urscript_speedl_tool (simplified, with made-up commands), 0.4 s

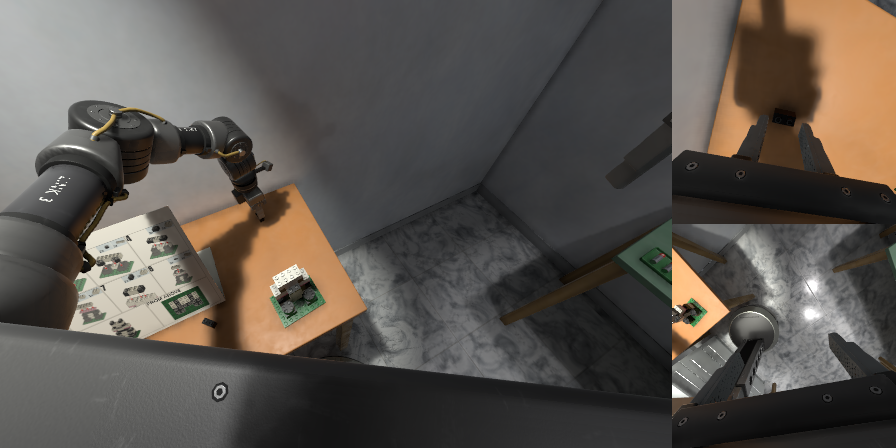R 381 216 213, 0 100 0, 100 0 8, 110. L -256 689 510, 0 100 0, 61 0 -79, 40. Camera 738, 0 83 55, 100 0 0

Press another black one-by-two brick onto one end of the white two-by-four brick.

right: speedl(in_tool([0.000, 0.000, 0.000, 0.00, 0.00, 0.00]), a=5)
right: rq_move(0)
left: speedl(in_tool([0.000, 0.000, 0.060, 0.00, 0.00, 0.01]), a=5)
left: rq_move(161)
